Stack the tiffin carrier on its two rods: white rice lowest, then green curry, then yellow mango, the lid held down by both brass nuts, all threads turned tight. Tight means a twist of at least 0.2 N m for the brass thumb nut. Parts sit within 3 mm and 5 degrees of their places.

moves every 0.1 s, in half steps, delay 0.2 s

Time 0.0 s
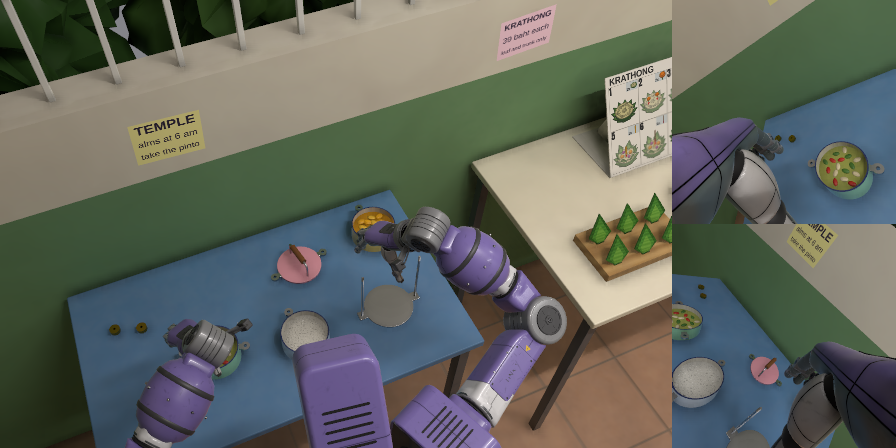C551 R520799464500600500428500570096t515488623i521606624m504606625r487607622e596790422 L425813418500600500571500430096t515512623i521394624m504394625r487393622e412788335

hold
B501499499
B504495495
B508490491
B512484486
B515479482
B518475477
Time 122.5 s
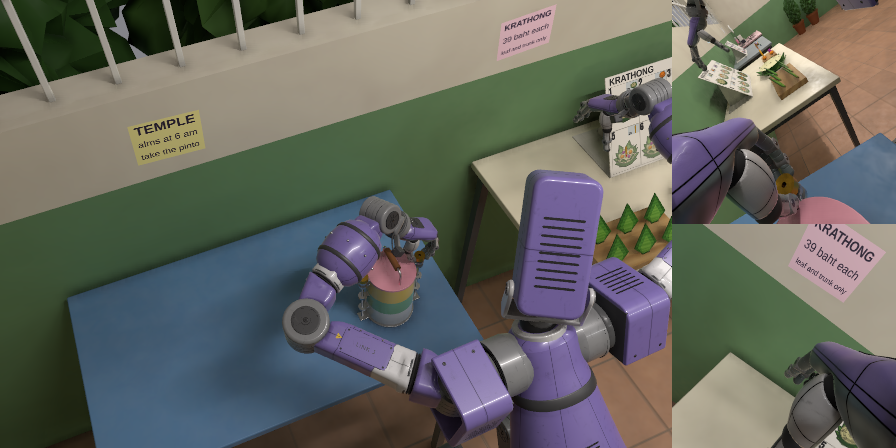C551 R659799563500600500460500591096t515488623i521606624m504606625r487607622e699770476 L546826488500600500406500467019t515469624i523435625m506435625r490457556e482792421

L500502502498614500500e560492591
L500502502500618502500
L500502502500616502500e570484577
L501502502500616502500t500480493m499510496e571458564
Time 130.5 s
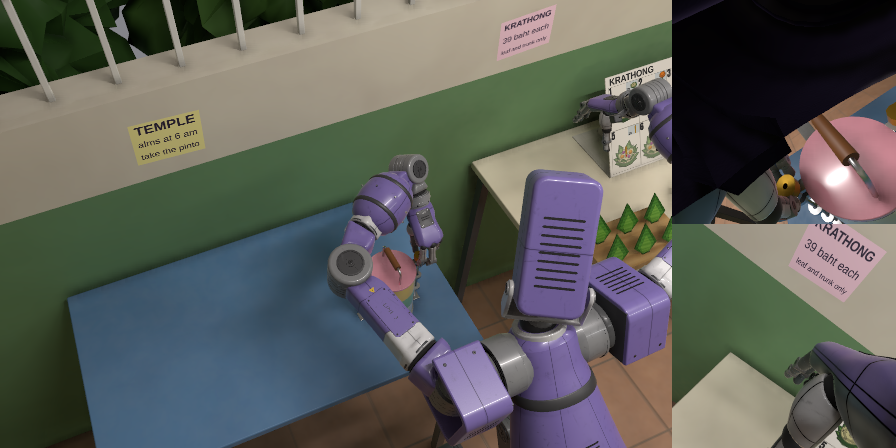C551 R659799563500600500460500591096t515488623i521606624m504606625r487607622e699769476 L547826489501600501467500594019t516471624i524437625m507437625r490457556e504787450

Lt499486496
Li498508498m500507498
hold
Lt500491498i499505499m500505499
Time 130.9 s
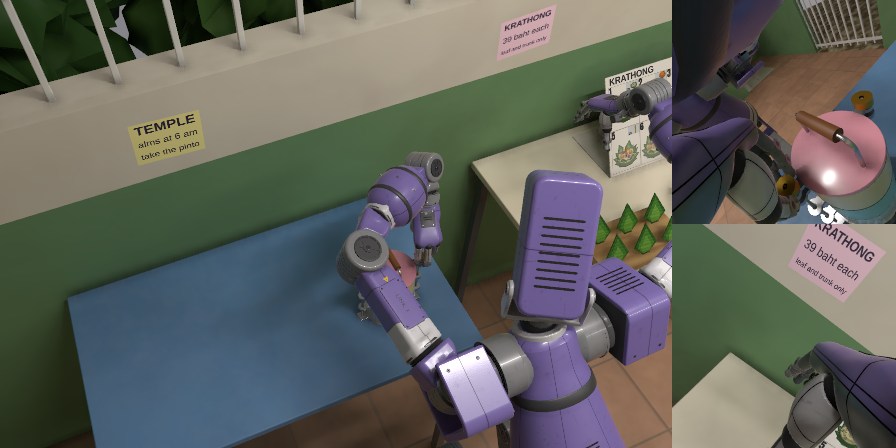C551 R659799563500600500460500591096t515488623i521606624m504606625r487607622e699769476 L546826489501600500491500600019t515471624i525437625m506437625r490457556e511778453

L502498500502498500500t500498499i500501499m500501499
L502498500502494500500t500501500i501500500m500499500
L500498500500488500500t500501500i500499500
L500498500500482500500t500502500i500498500m500498500e495494495
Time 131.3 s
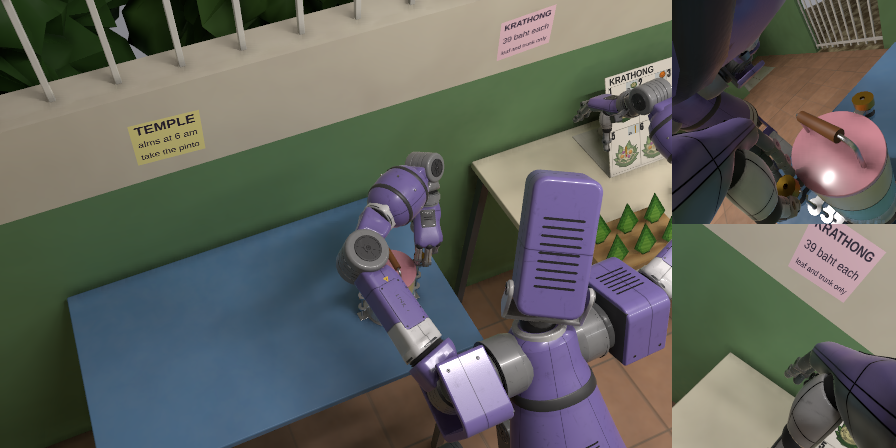C551 R659799563500600500460500591096t515488623i521606624m504606625r487607622e699769476 L547826489500600500490500599021t515472624i525436626m506436626r490457556e511778453

L500498500500468500500t500502500i500498500m500498500
L500496500500450500500t500504500i500494499m500495499r500501502
L500496500500430500500t500503500i499495499r500502506e466496471
L498498500500414500500i499497500m500497500r500502508
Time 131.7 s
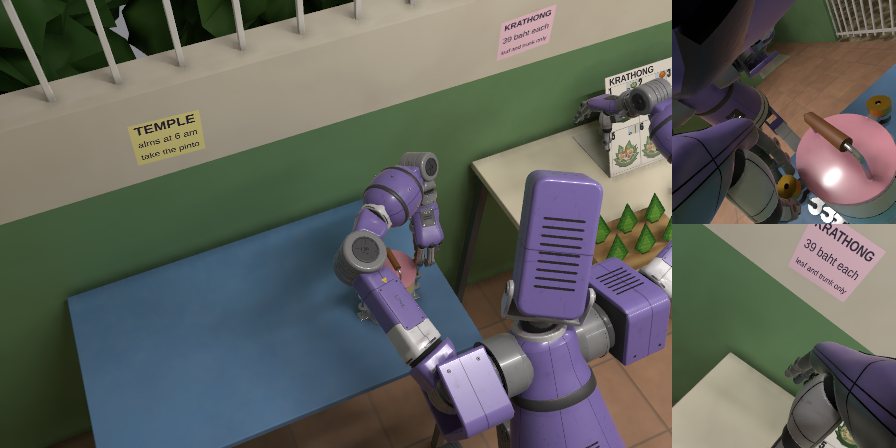C551 R659799563500600500460500591096t515488623i521606624m504606625r487607622e699769476 L547826489500600500472500596026t515474624i525434626m506434626r490457556e509777451

L498500500500398500500r500502506
L499502498500388498500r500501504
L499500498500386498500
L500498500500388498500r500500502e438510415
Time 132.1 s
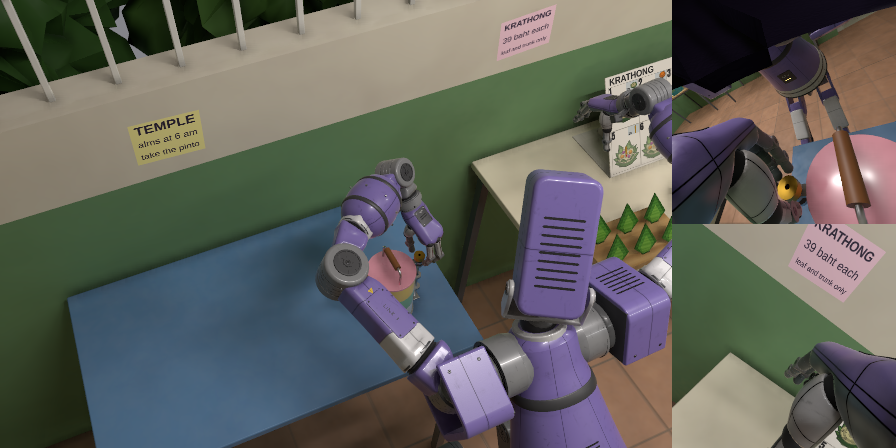C551 R659799563500600500460500591096t515488623i521606624m504606625r487607622e699769476 L547825489499600500420499560032t515476624i524430625m506430625r490460564e500777443

L500498500500388498500
L500500500500390498500
L499500498500390498500
L500500498502392499500
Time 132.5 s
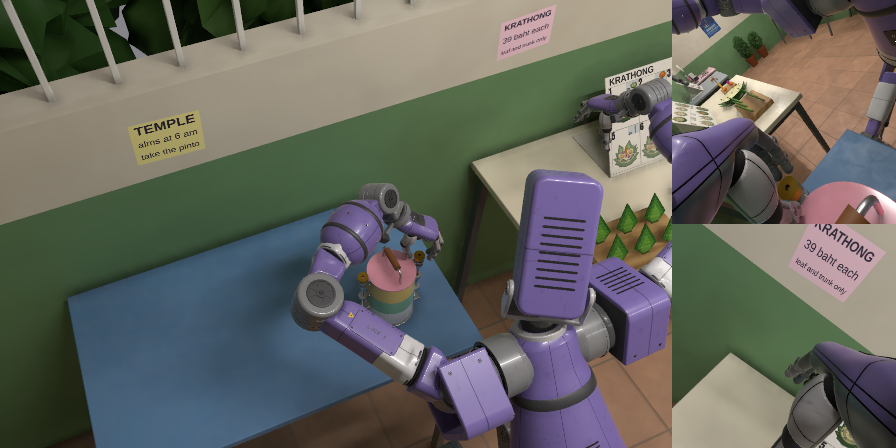C551 R659799563500600500460500591096t515488623i521606624m504606625r487607622e699769476 L547825489499600500401499484032t515477624i524430625m506430625r490460566e488778426

L502498499502404500500
L502498499502412500500e507464471
L500500500500416500500e504488493
L500502500500414500500e501504513
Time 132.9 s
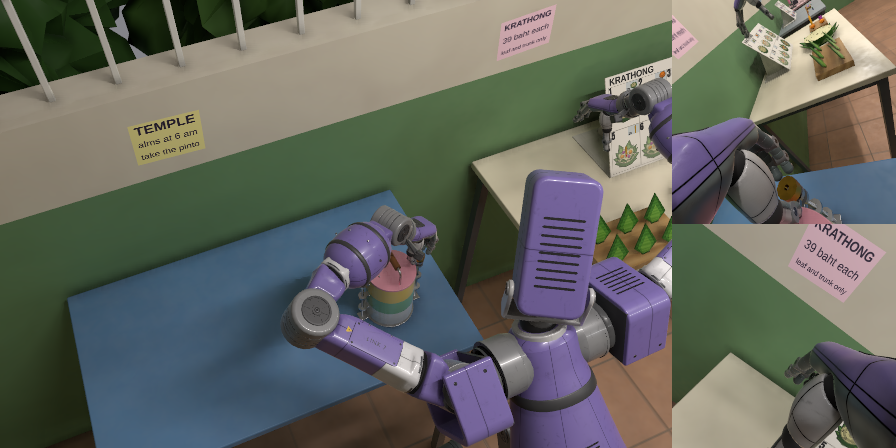C551 R659799563500600500460500591096t515488623i521606624m504606625r487607622e699769476 L547825489500600499438499422032t515477624i524430625m506430625r490460566e485771413

L500500500502410500500e506512534
L500500500502402500500e514522561
L501500502500392500500e529514585
L501500502500386500500
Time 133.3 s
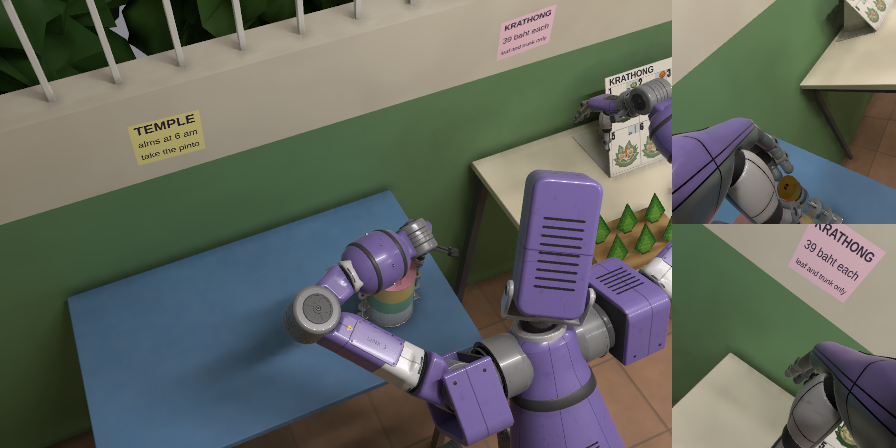C551 R659799563500600500460500591096t515488623i521606624m504606625r487607622e699769476 L546825488500600500494500400032t515477624i524430625m506430625r490460566e486770415

L502500500500386500500
L500500498500388502500e581462583
L500502498498386501500e585460574
L500502500498386501500
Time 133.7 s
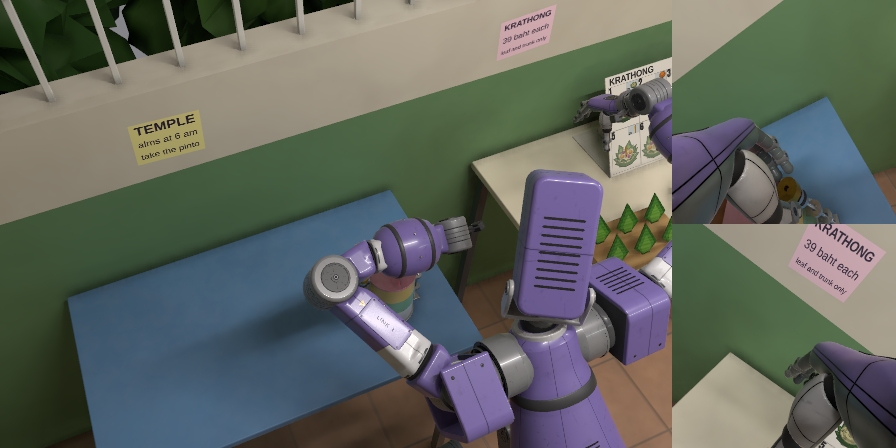C551 R659799563500600500460500591096t515488623i521606624m504606625r487607622e699769476 L547825489501600501568500426032t515477624i524430625m506430625r490460566e495769432

L500502498498386501500e578476554
L500504498498400501500e567476537
L500502498498422501500e551476520
L500500500498452500500
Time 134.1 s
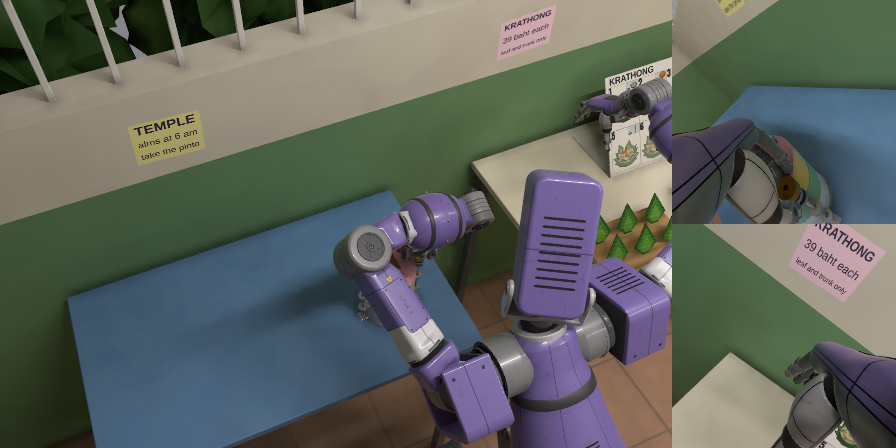C551 R659799563500600500460500591096t515488623i521606624m504606625r487607622e699769476 L546826489501600501600499497032t515477624i524430625m506430625r490460566e510763445

hold
hold
hold
L502500499500504500500t500499500i500503500m500502500
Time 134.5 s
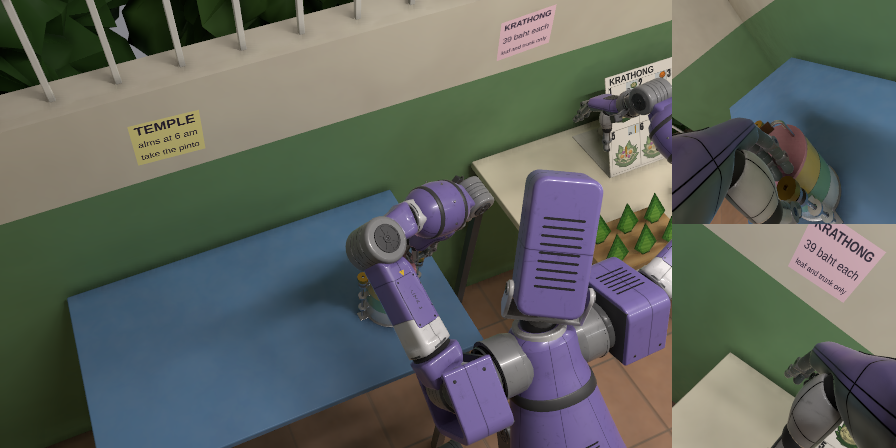C551 R659799563500600500460500591096t515488623i521606624m504606625r487607622e699769476 L546826489500600500597500526032t515477624i524430625m506430625r490460566e517760448

L500500500500506500500t500496500i500505500m500505500
L500500500500512500500i500505500m500505500
L500500500500520500500t500496500i500505500m500505500
L500500500500532500500t500497500
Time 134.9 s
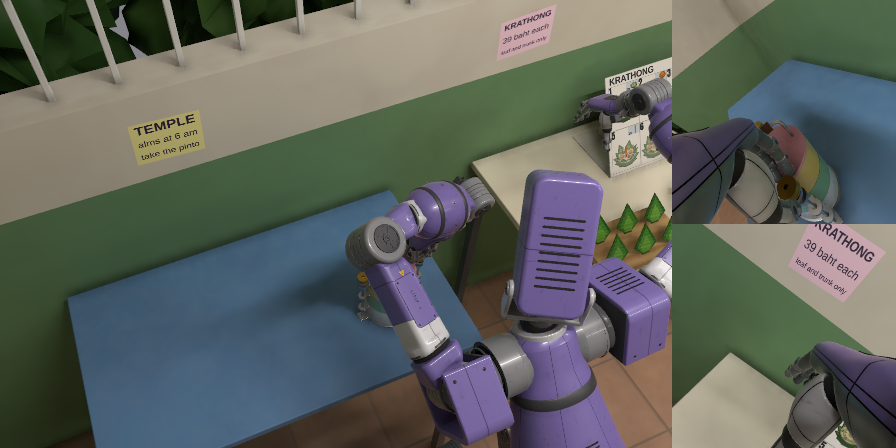C551 R659799563500600500460500591096t515488623i521606624m504606625r487607622e699769476 L546826489500600500597500523026t515474624i524433626m506433625r490460566e517760448

L500500500500546500500t500501500i500501500m500501500e484492482
L500500500500566500500t501489497i499506498m500506498r500499499
L500500500500584500500t502476492i498512496m500511495r500500497
L500500500500600500500t502471489i497515494m500513493
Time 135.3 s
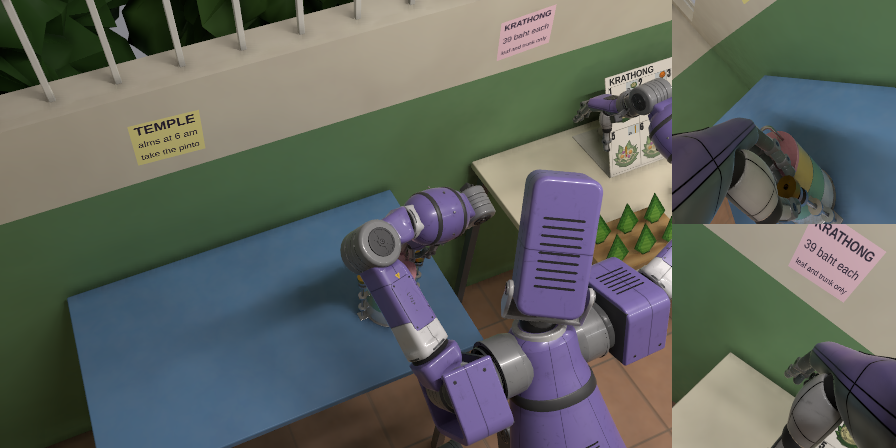C551 R659799563500600500460500591096t515488623i521606624m504606625r487607622e699769476 L546826489500600500600500496022t515473624i524436626m506436626r490460566e514760446

L500500500500606500500t502474490i498514495m500512494r500500497e421536446
L500500500500610498500t502475491m499512495r500500497e407566441
L500500500500610498500t502477492i498513496r500500497
L500500500502612500500t502479493i497511497m499511496r500500497
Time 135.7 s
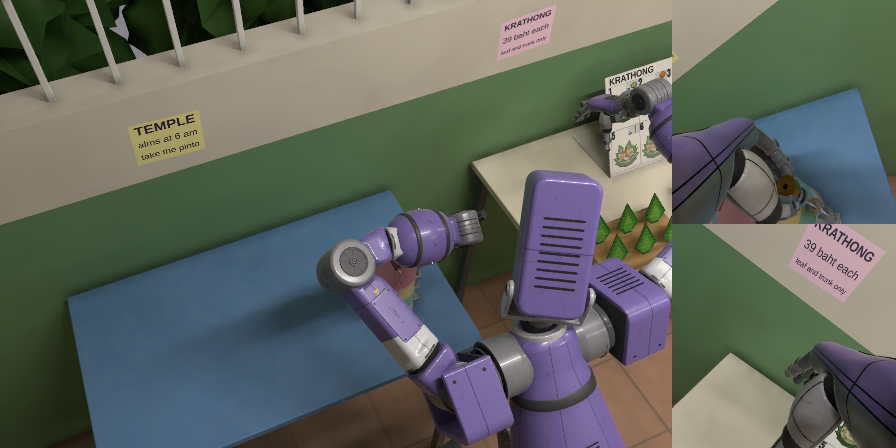C551 R659799563500600500460500591096t515488623i521606624m504606625r487607622e699769476 L547826489500600499579500438018t516470624i524437625m506437625r490460563e502763436

L500500500502610500500t501482494i498510497m500509497r500499497
L500500500500608500500t501484495i498509497m501508497
L498500500499606498500t500487497i499508498m501506498r500499498
L500500500499602498500t500489497i499507498r500499498e479536468
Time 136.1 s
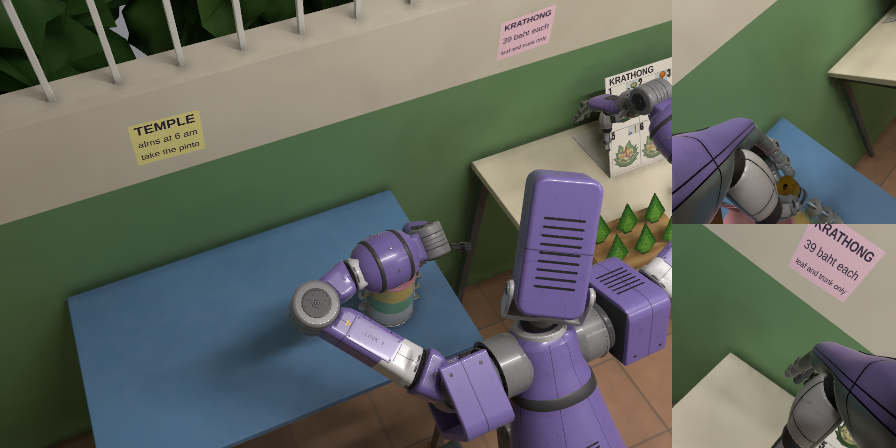C551 R659799563500600500460500591096t515488623i521606624m504606625r487607622e699769476 L547826489499600500502500400019t515471624i524437625m505437625r490459558e486776422

L500502500500600498500t500490498i499506498m500505498
L500502500500604500500t500491498r500499499e499548522
L500502500498610500500t500492498i499505499
L500502500498612500500m500505498
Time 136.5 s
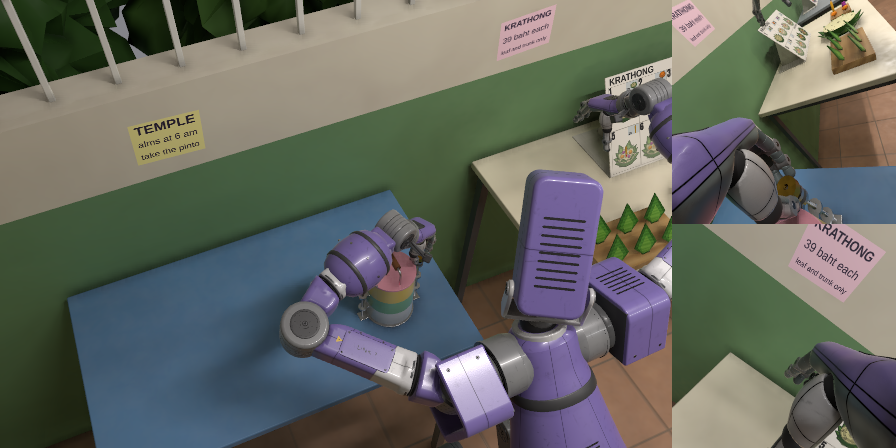C551 R659799563500600500460500591096t515488623i521606624m504606625r487607622e699769476 L546826489500600500435500424020t515471624i524437625m506437625r490458556e481785415

L500502500498614500500t500491497i499506498r500499500
L500502500500614500500e542516582
L500502500500614500500
L500500500500610500500t501486497i499508498m499508497e560490584
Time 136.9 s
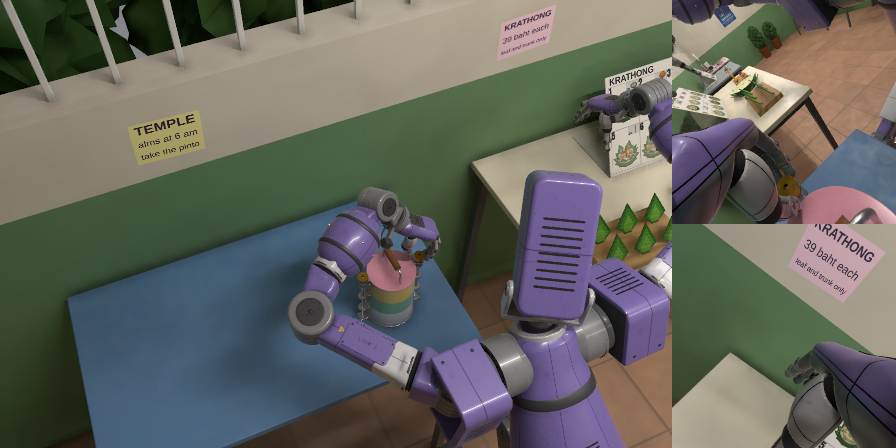C551 R659799563500600500460500591096t515488623i521606624m504606625r487607622e699769476 L546826489500600500400500494020t515471624i524437625m506436625r490457556e485793427

L500500500500614502500t501482495i498510497m499510496
L500500500501612502500t502480494i498511497m500511496e566480569
L502502500500610502500t502481494m500510496e565454555
L500500500500602502500t501483495i498509497m500508497e561426537
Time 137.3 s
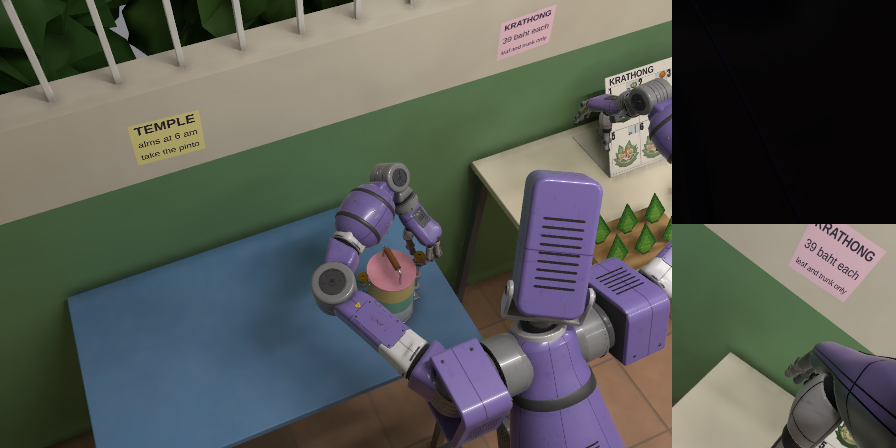C551 R659799563500600500460500591096t515488623i521606624m504606625r487607622e699769476 L546826489501600500426500568019t515471624i524437625m506437625r490457556e496794444

L500500500500588502500t501485495i498508497m500507497e554416521
L500500500501558502500t500487497i499507498m500506498e537438509
L500500500502528500500t500488497
Lm500505498
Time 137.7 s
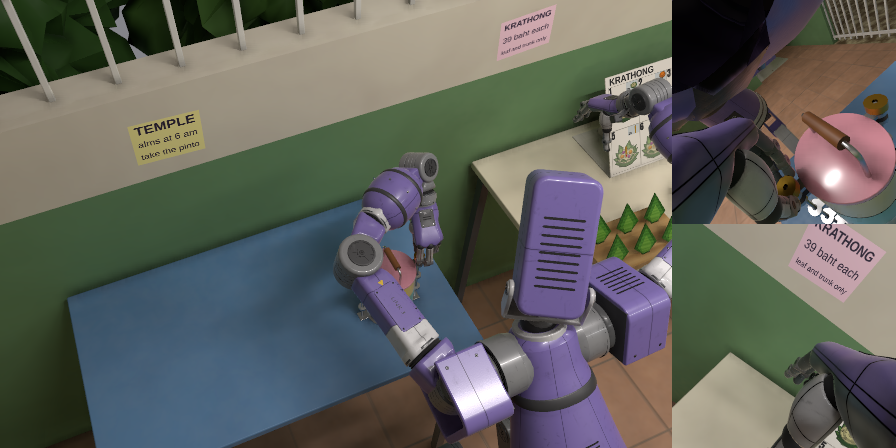C551 R659799563500600500460500591096t515488623i521606624m504606625r487607622e699769476 L547826489500600499485501599019t516471624i524437625m506438625r490457556e508782452

L498500500500500500500i499506498
L500500500t500490497m500505498
L500500500500498502500t500495499i499502499m500502499
L500500500500496500500t501500500i500500501m500501500
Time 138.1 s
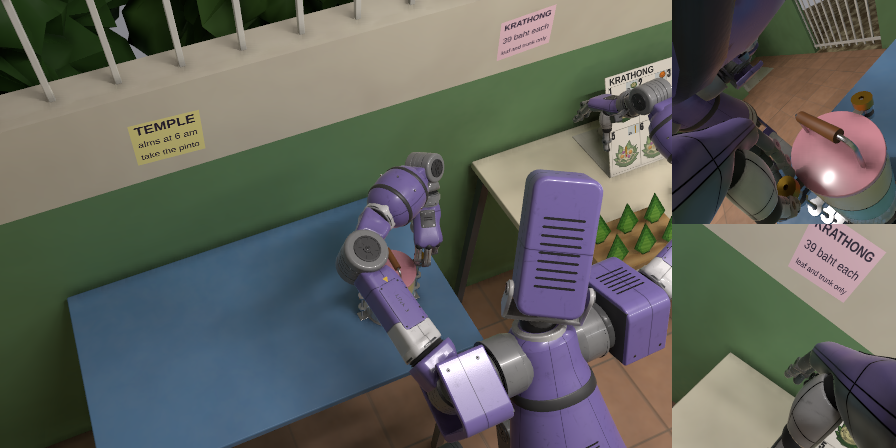C551 R659799563500600500460500591096t515488623i521606624m504606625r487607622e699769476 L546826489500600500491500600019t515472624i524438625m506437625r490457556e510778453

L500500500500492500500t500501500i500499500m500499500
L500500500500486500500t500501500i500498500m500498500
L500498500500476500500t500502500m500498500e492494492
L500498500500462500500t500503500i500497500m500497500
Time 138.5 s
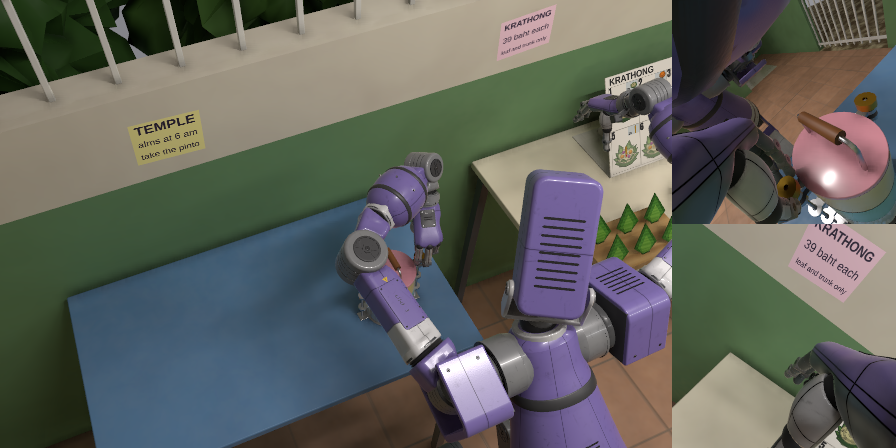C551 R659799563500600500460500591096t515488623i521606624m504606625r487607622e699769476 L547826488500600500487500599023t515473624i524436626m506436626r490457556e510778453

L500498500500442500500t500504500i500494500m500495500r500502504
L500500500500422500500t500502500i500495500r500503506e459496463
L498498500500406500500r500503507
L498498500500394500500r500501505
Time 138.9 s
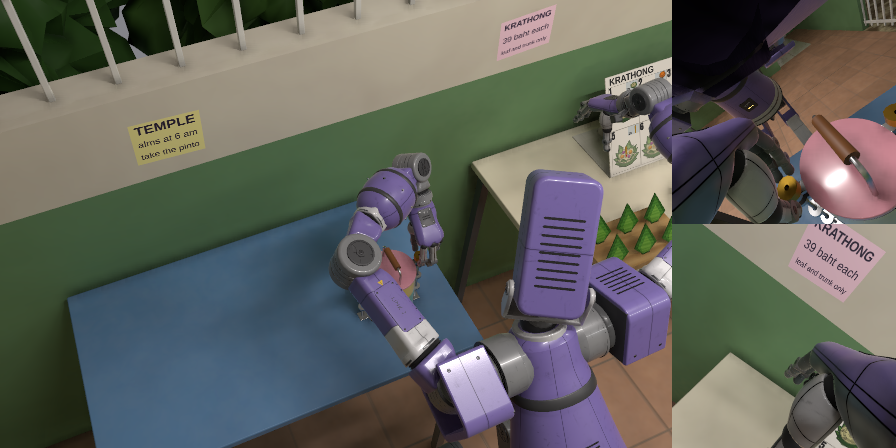C551 R659799563500600500460500591096t515488623i521606624m504606625r487607622e699769476 L547826489500600500462500592029t515476624i524433626m506433626r490457557e507778450

L500500498500390498500r500500504
L500500498500390498500
L500500500500390498500e443506414
L500498500502388500500
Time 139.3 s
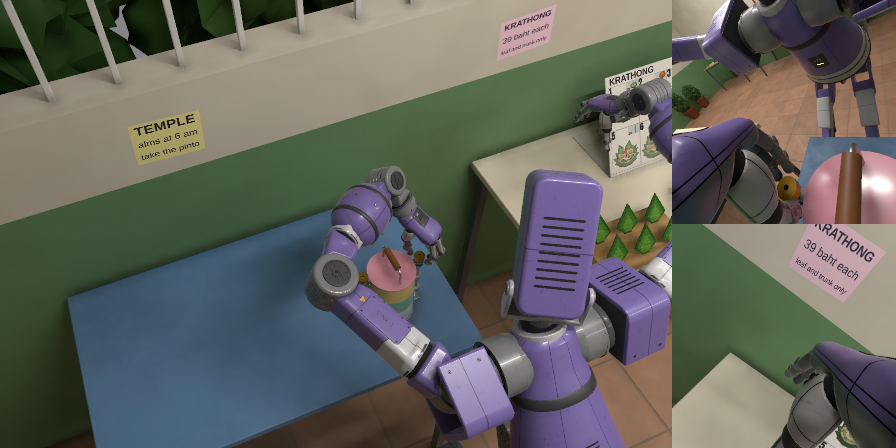C551 R659799563500600500460500591096t515488623i521606624m504606625r487607622e699769476 L547826488499600500406500534032t515477624i524430626m506430626r490460565e495777437

L500498498502388499500e461494414
L500498498502390499500
L500498500502398499500
L502498500502408499500
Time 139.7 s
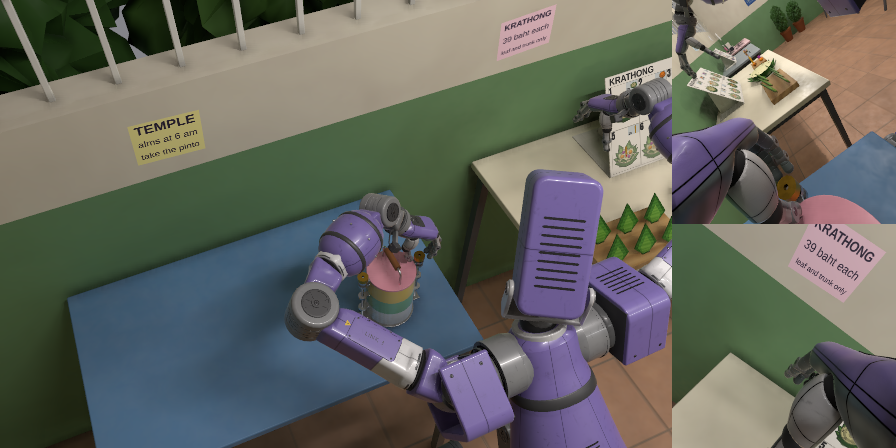C551 R659799563500600500460500591096t515488623i521606624m504606625r487607622e699769476 L546826488500600499410499457032t515477624i524430626m506430626r490460566e485777420

L502500499500414500500e505470479
L500500498500416500500e504494501
L500500500500412500500e503510521
L500500500502406500500e510516546
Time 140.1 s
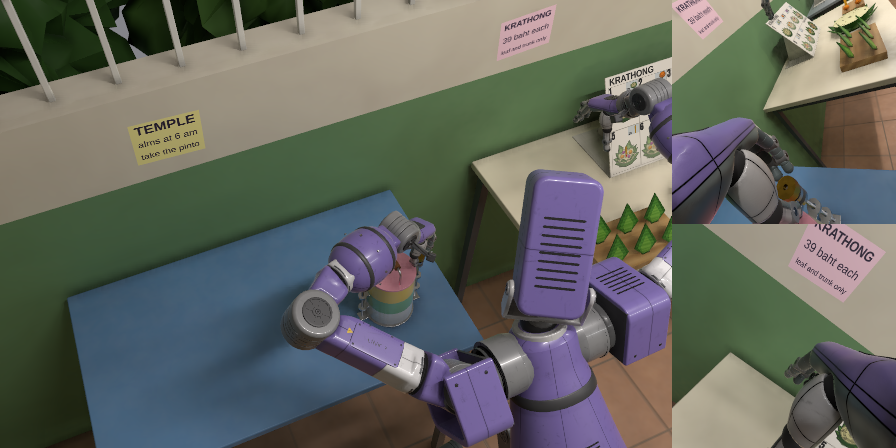C551 R659799563500600500460500591096t515488623i521606624m504606625r487607622e699769476 L547826488500600499455499411032t515477624i524430626m506430626r490460566e485769412

L502500500502398500500e521522575
L501498502500390500500e538506591
L501500502500386500500
L502500500500386502500
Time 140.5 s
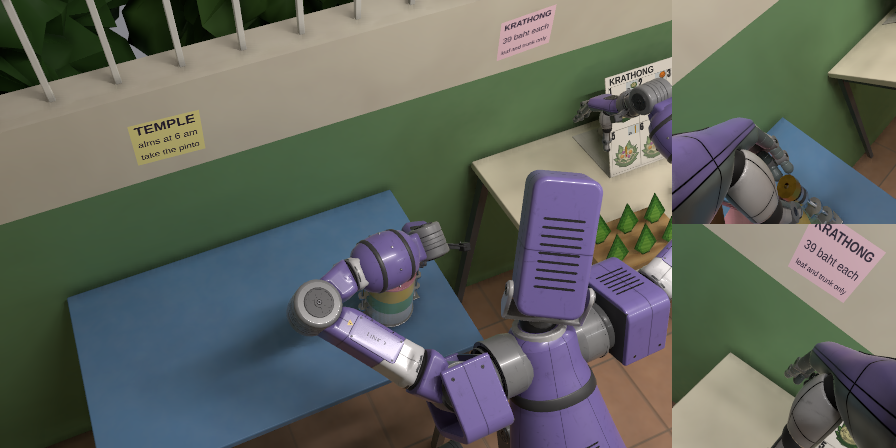C551 R659799563500600500460500591096t515488623i521606624m504606625r487607622e699769476 L547826488501600500522500402032t515477624i524430626m506430626r490460566e487772420

L500502498498386501500e584454578
L500502498498388501500
L500502498498388501500e579474558
L500504498498394501500e574472545
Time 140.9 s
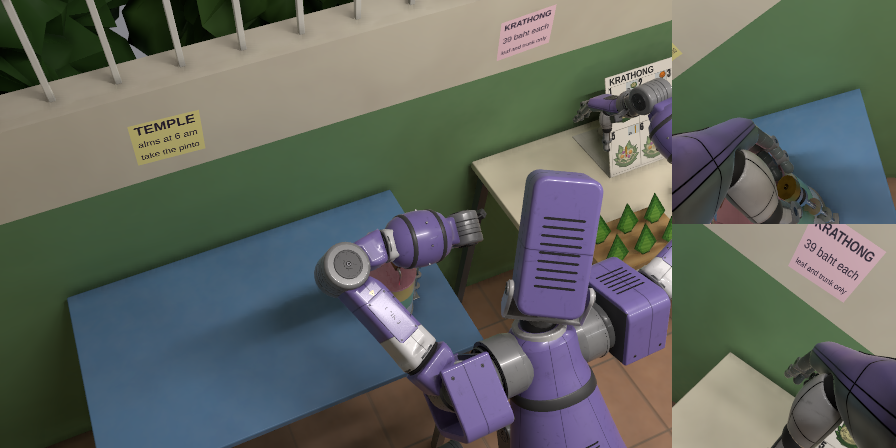C551 R659799563500600500460500591096t515488623i521606624m504606625r487607622e699769476 L547826489501600501586499449032t515477624i524430626m506430626r490460566e500767438

L500502500498408501500e563470530
L502500500498430501500e550472516
L500500498498464500500
L500500498500488500500
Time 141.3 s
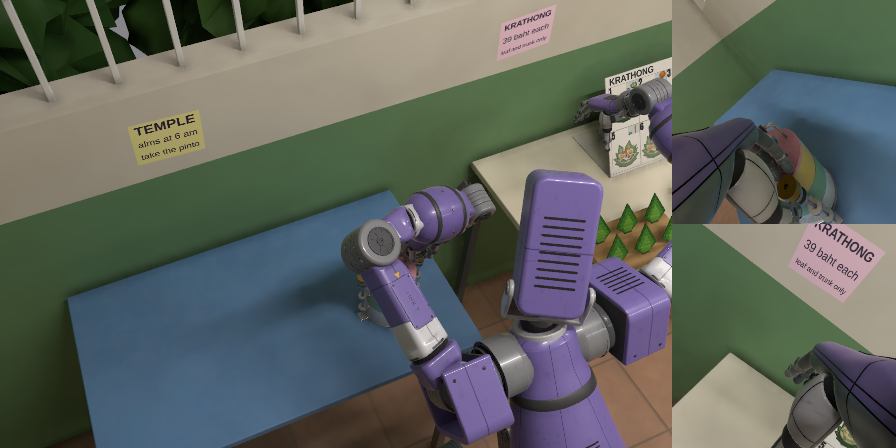C551 R659799563500600500460500591096t515488623i521606624m504606625r487607622e699769476 L547826488500600500599500516032t515477624i524430626m506430626r490460566e514761447

hold
hold
L500500502500504500500t500495500i499505500m500505500
L500500502500508500500i499506500
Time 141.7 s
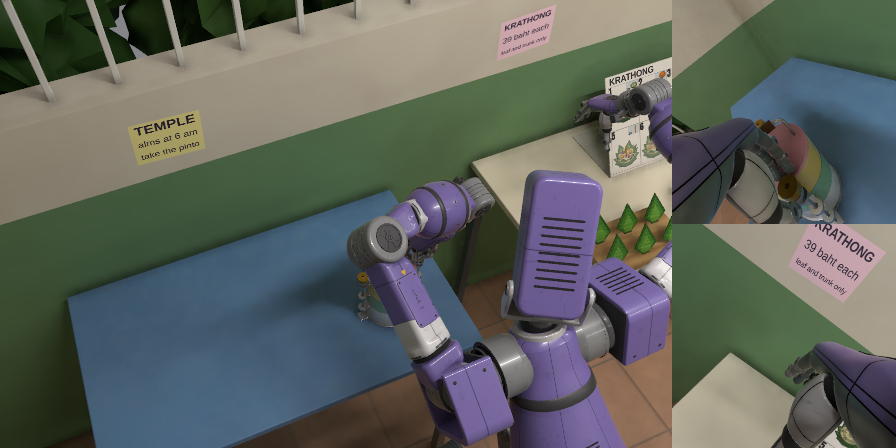C551 R659799563500600500460500591096t515488623i521606624m504606625r487607622e699769476 L547826488500600500596500527032t515477624i524430626m506430626r490460566e518759448

L500500500500512500500t500495500i500506500m500506500
L500500498500518500500t500496500i500504500
L500500500500532500500t501489497i499506498m500505498r500500499
L500500500500546500500t502480494i498510497m500509496r500500497
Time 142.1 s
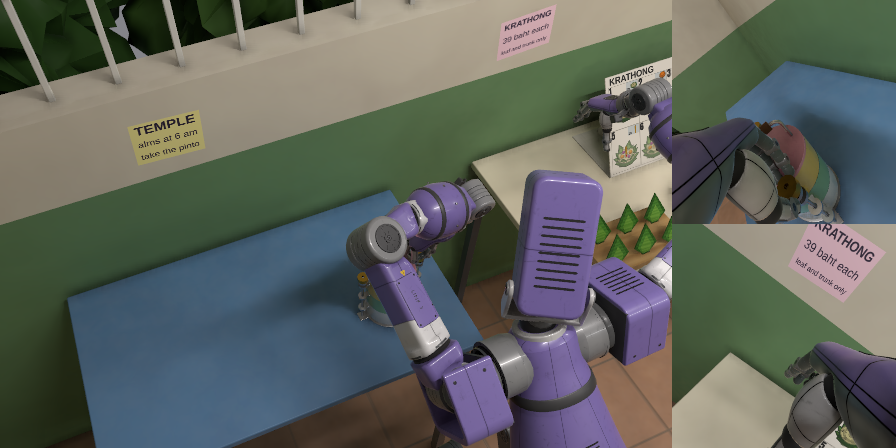C551 R659799563500600500460500591096t515488623i521606624m504606625r487607622e699769476 L547826488500600500598500520023t515473624i524435626m506436626r490460566e517759447

L500500500500566500500m500508496e470492472
L500500500500586500500t501482495i499510497m500508497r500500497
L500500500500600500500t500483495r500500497e433518453
L500500500500608500500e414546448
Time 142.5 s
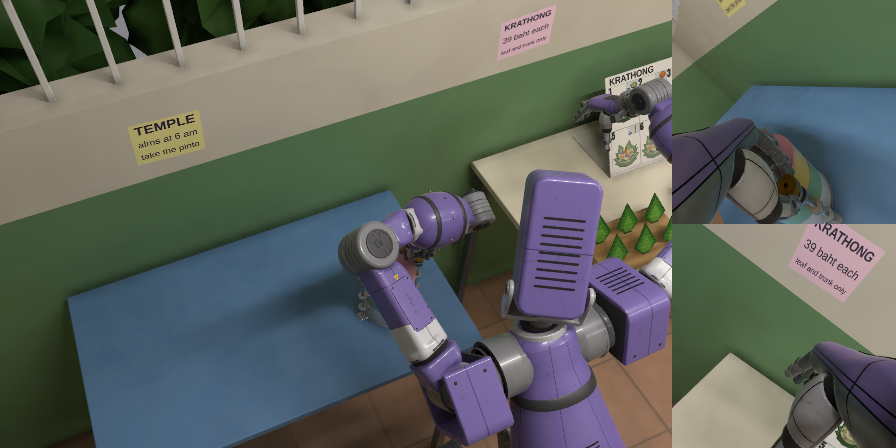C551 R659799563500600500460500591096t515488623i521606624m504606625r487607622e699769476 L547826488500600500598500482019t516470624i523436625m506437625r490460563e513759444

L500500500500610498500r500500497e405568440
L500500500500610498500t501485495
L500502500500612500500t501487496i499508498m499507498r500499497
L500502500500610500500t501488497
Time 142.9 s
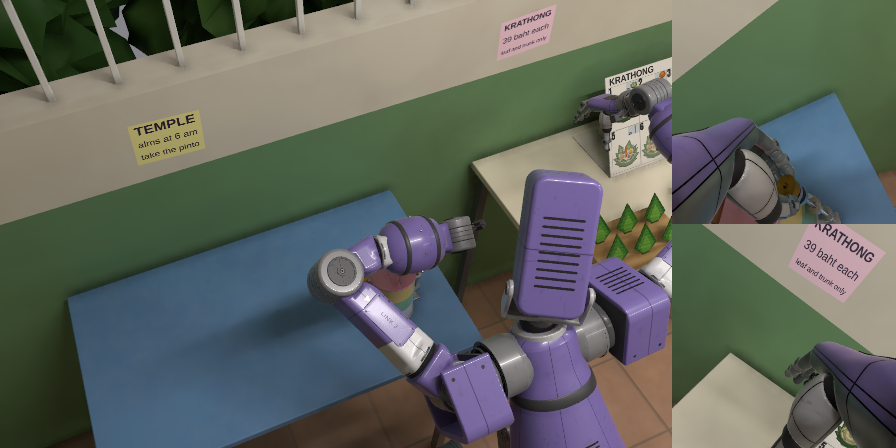C551 R659799563500600500460500591096t515488623i521606624m504606625r487607622e699769476 L547826488500600500557500418019t515470624i524436625m506437625r490460559e497766433

L500500498500610500500i499507498m500506498r500499498e451550429
L500502498500604500500t501489497i499506498r500499499
L500502500500602500500t501490497m500505498
L500500500500598498500t501491497m500505498r499499499
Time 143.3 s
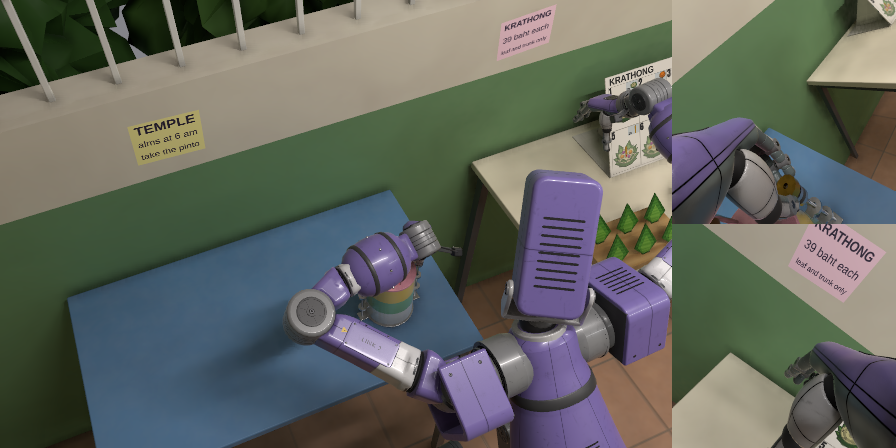C551 R659799563500600500460500591096t515488623i521606624m504606625r487607622e699769476 L546826488499600500483500401019t515470624i524436625m506437625r490458557e484778418

L500500500500600498500t501491498e497548520
L500502500500604500500t502489498
L500502498500612500500t502487496i498507498m500506497
L500502498500614500500
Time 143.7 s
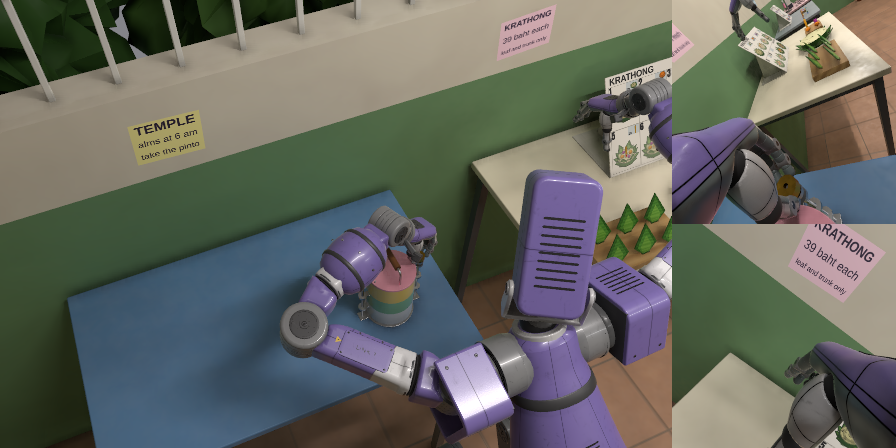C551 R659799563500600500460500591096t515488623i521606624m504606625r487607622e699769476 L546826489500600500423500437020t515471624i524436625m506437625r489457556e481787416

L500502498500616500500t501488497e541514584
L500500500500612500500t501487497i499508498m500507498
L500500500500610502500t501484495i499510497m500508497e558496584
L500502500500612502500e565490581
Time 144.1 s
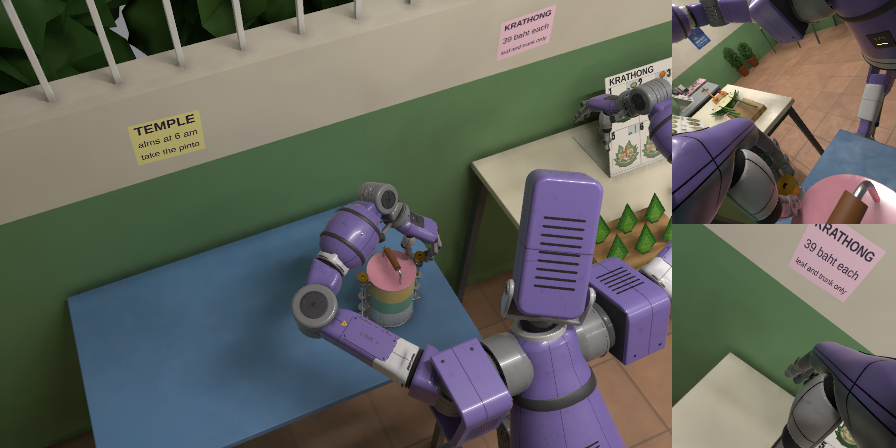C551 R659799563500600500460500591096t515488623i521606624m504606625r487607622e699769476 L546826489501600500401501512019t515470624i523436625m506437625r489457556e487793430

L500500498501612502500t501485495i499509497m500507497e566480569
Re502500500 L500500498501614502500t501486496i499508498e566460557
L498500500500604502500i499507498m500506498e560438539
L498500500500588502500e556422526
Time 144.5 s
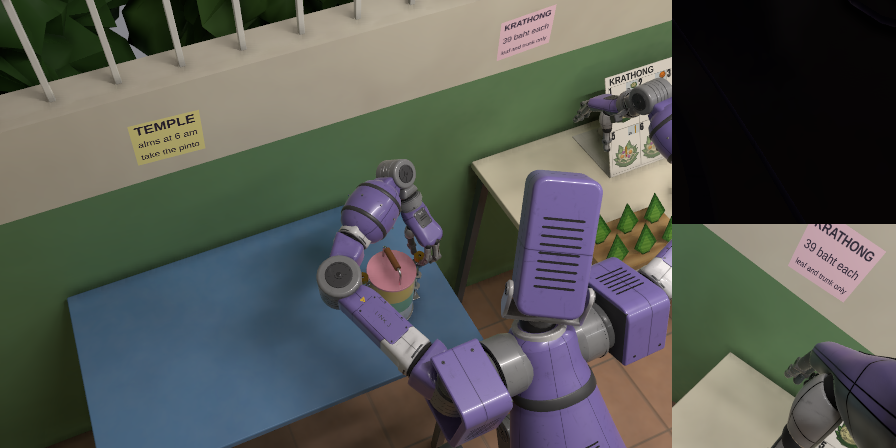C551 R659798563500600500460500591096t515488623i521606624m504606625r487607622e699769476 L547826489501600500439500579019t515471624i524437625m506437625r489457556e499792447

L498500500500562502500e540436512
L498500500500528500500t501491498i499505499m500504499
Lt501490498
Lt502489497i499506498
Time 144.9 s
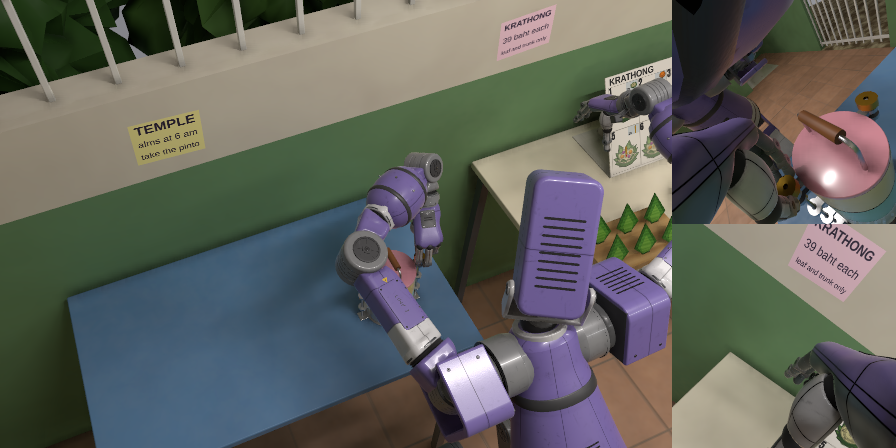C551 R659799563500600500460500591096t515488623i521606624m504606625r487607622e699770476 L547826489500600499490501599019t515471624i524437625m506437625r489457556e510779453

L498500500502500500500t502488497m500505498
hold
Lt502489497i499505499
L498500500500498500500t501494498i499503499m500502499
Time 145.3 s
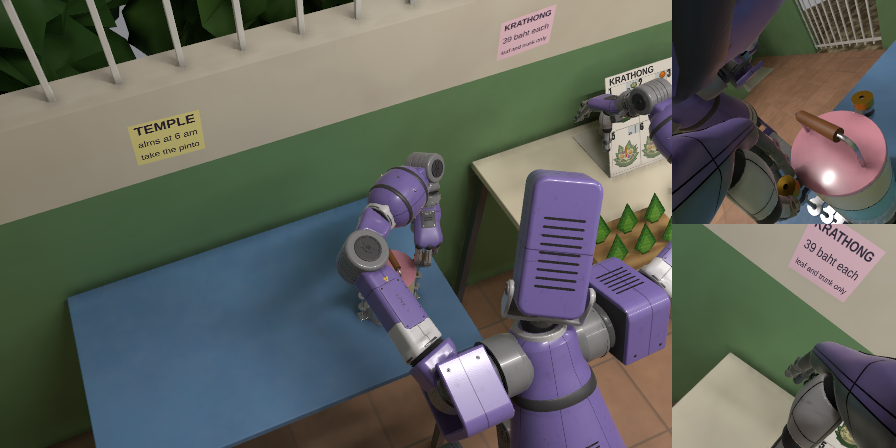C551 R659799563500600500460500591096t515488623i521606624m504606625r487607622e699770476 L547826489500600500491500600020t515471624i524437625m506437625r489457556e510778453

L498500500500494500500t499500500i500501500m500500501
L498500500500490500500t500501500i500499500m500499500
L498500500502488500500t500501500i500498500m500498500
L500498502500478500500t501502500i500497500m500498500
L500498500500464500500t501502500i500497500m500497500e487492487
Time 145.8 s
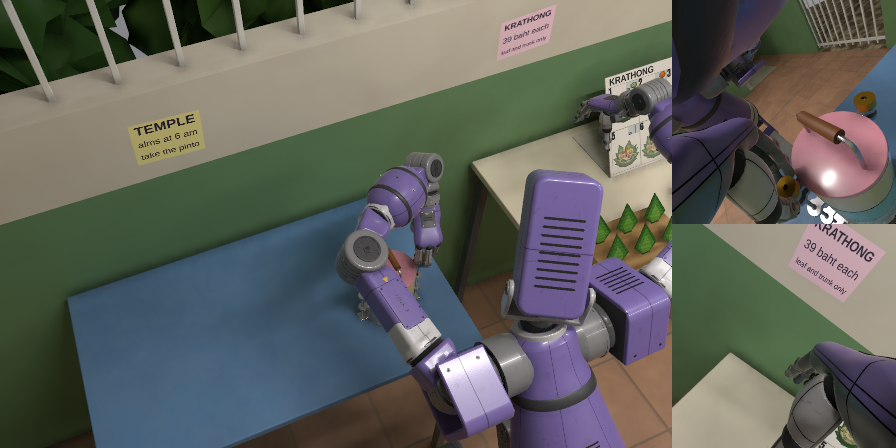C551 R659799563500600500460500591096t515488623i521606624m504606625r487607622e699770476 L546826488500600500488500599022t514473624i524436625m506436626r489457556e510778453

L500498500500444500500t500504500i500496500m500495500r500501504
L500498500500424500500t500502500i500496500r501502506
L500498500500408498500r501503507e446500450
L500500500500394498500r500501505
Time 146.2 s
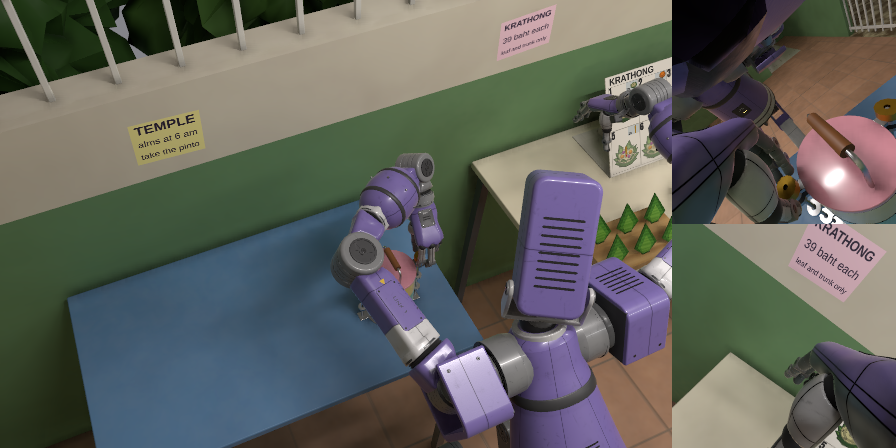C551 R659799563500600500460500591096t515488623i521606624m504606625r487607622e699770476 L546826488500600500463500593028t515475624i524432625m506432626r489458557e507777450

L500500498500390500500r500500504
L500500498500388500500
L500498500500390498500r500500502e443504414
L500498500502388499500
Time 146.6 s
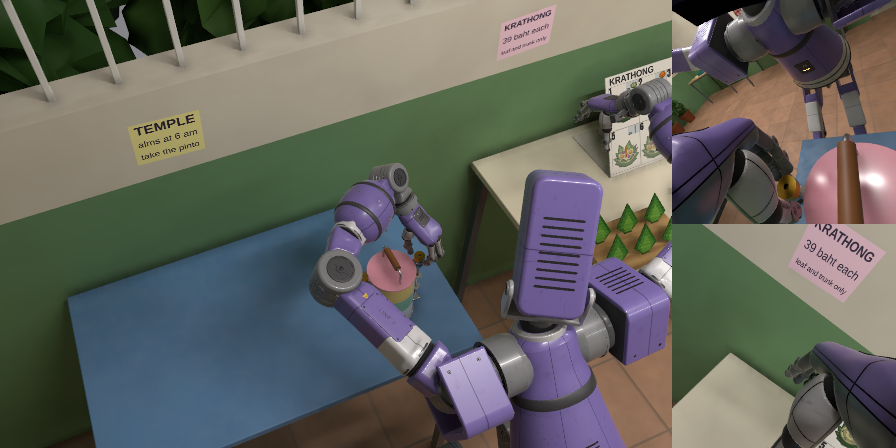C551 R659799563500600500460500591096t515488623i521606624m504606625r487607622e699770476 L546826489499600500411499545032t515477624i524430625m506430626r490460564e495778438

L500500500502390499500
L500500498502394499500
L502498499500400498500
L502498499502410499500e511442455
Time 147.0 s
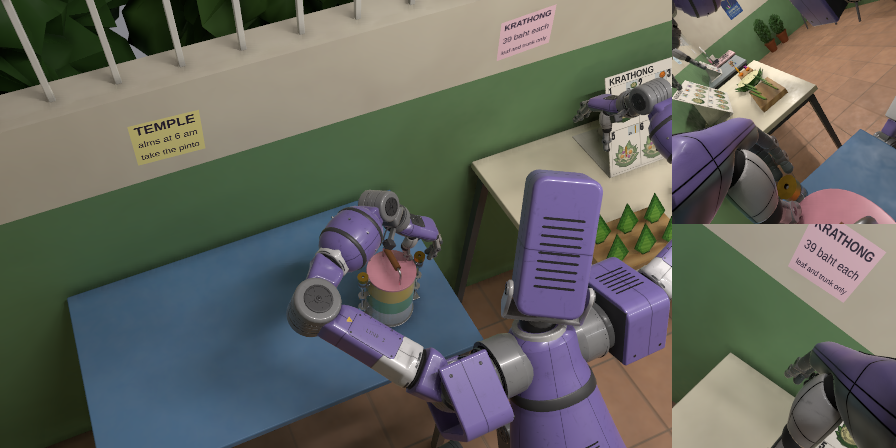C551 R659799563500600500460500591096t515488623i521606624m504606625r487607622e699770476 L546826489499600500405499468032t515477624i524430625m506430626r490460566e486776421

L500500500502418500500e515450473
L500500498500418500500e511472490
L502500500500416500500e505498514
L502500500502414500500e506510534
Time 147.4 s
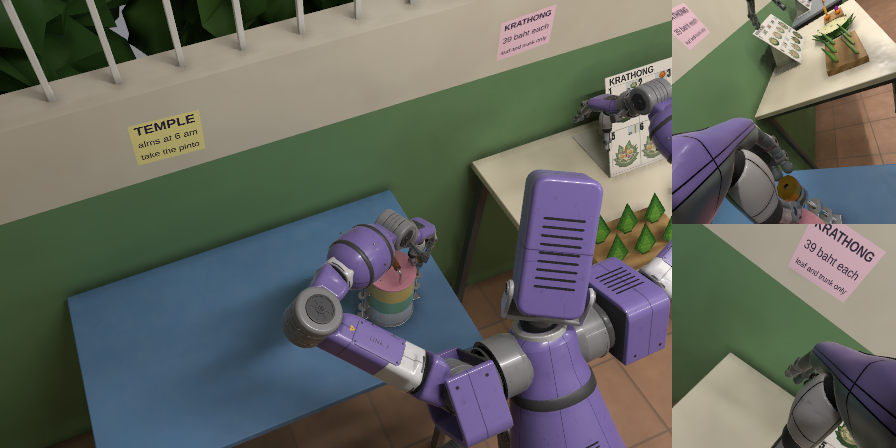C551 R659799563500600500460500591096t515488623i521606624m504606625r487607622e699770476 L546826488500600500445500417032t515477624i524430625m506430626r490460566e487766411

L500500502500404500500e513518559
L500500502500394500500e525522584
L502500500500386500500e540528606
L502500500500388502500
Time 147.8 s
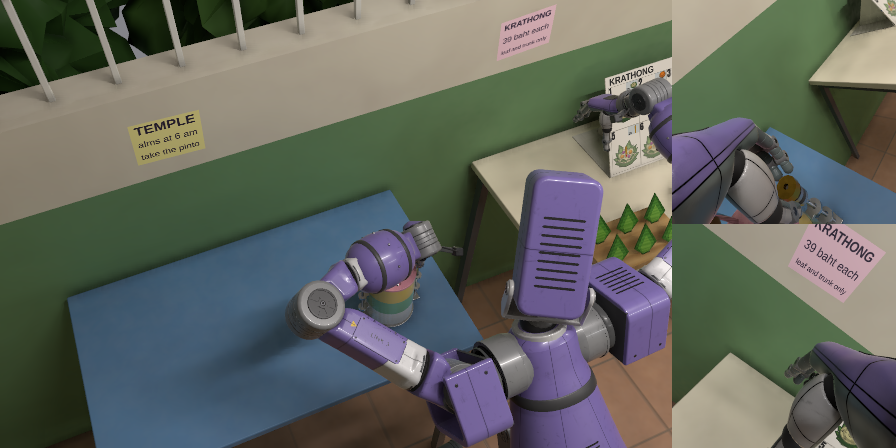C551 R659799563500600500460500591096t515488623i521606624m504606625r487607622e699770476 L546826488500600500504500400032t515477624i524430625m506430626r490460566e488767417

L502502499500386502500e576480593
L500502498500388502500
L500502498498388501500e580470562
L500502498496390501500e579464548
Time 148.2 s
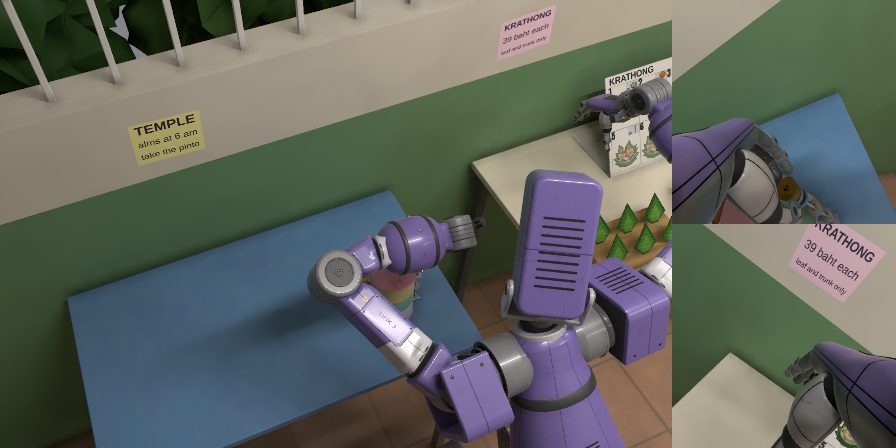C551 R659799563500600500460500591096t515488623i521606624m504606625r487607622e699770476 L547826489501600501575500434032t515477624i524430625m506430626r490460566e499768437

L502502499498402501500e574460532
L502502500498420501500e552478523
L500500500500450500500
hold
